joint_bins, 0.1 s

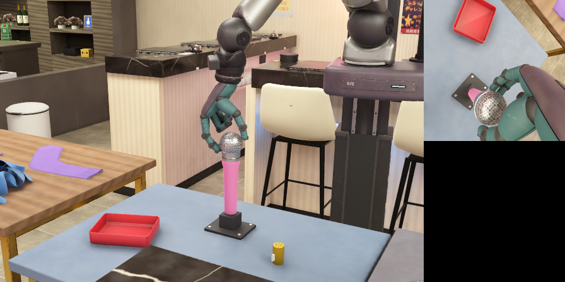R joints 20 43 -19 97 9 36 53, 459 -263 222, 3 47 -88, -5 -88 -47, 57, tips 15 11 124, 23 83 126, 6 83 125, -10 40 66, -21 39 59. Torso joints 828. Base. Camera 1532 87 548, -90 -33 -28, -34 94 0

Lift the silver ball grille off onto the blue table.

122 130 121 128 134 134 155 152 128 128 128 128 128 128 128 128 128 128 128 128 128 128 128 128 128 128 128
